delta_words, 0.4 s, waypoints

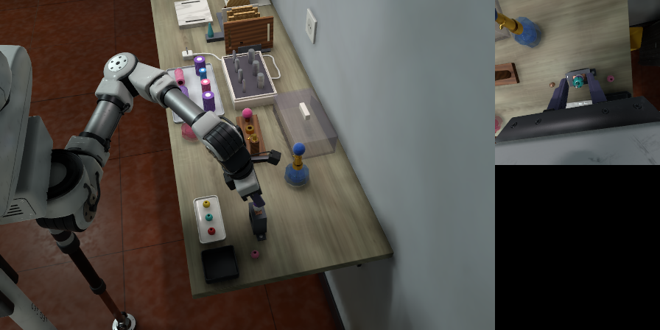R 2 887 668, 31 95 8, 24 0 -97, 36. Camera 1020, -2 76 65, 100 3 0

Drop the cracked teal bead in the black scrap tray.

R down 6
